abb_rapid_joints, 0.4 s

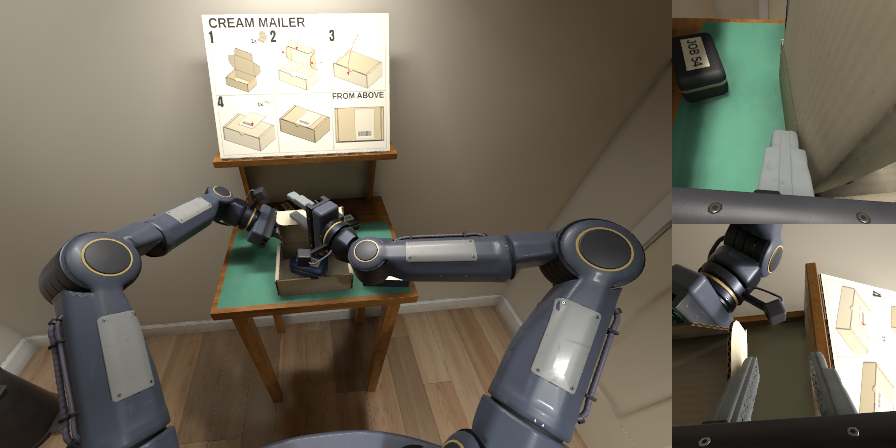R joints 28 47 70 118 14 -38 21, 540 39 224, 79 61 -3, 3 0 100, 42. L joints 12 56 22 60 19 73 79, 597 55 61, -11 -83 -55, -99 13 0, 0. Torso joints 435. Camera 57 -8 596, 74 -7 -67, -9 -100 0
T_ROB_R: MoveAbsJ [28.0,47.2,70.4,118.1,13.8,-38.2,20.9], vmax, fine, tool0;
T_ROB_R: g_MoveTo 41.9;
T_ROB_L: MoveAbsJ [11.9,56.0,21.9,59.7,18.9,73.3,78.7], vmax, fine, tool0;
T_ROB_L: g_MoveTo 0.0;
Set_torso [435.1];

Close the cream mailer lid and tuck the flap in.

T_ROB_R: MoveAbsJ [24.5,34.6,65.9,117.9,38.6,-27.6,21.2], vmax, fine, tool0;
T_ROB_R: g_MoveTo 50.8;
T_ROB_L: MoveAbsJ [11.9,56.0,21.9,59.7,18.8,73.3,78.7], vmax, fine, tool0;
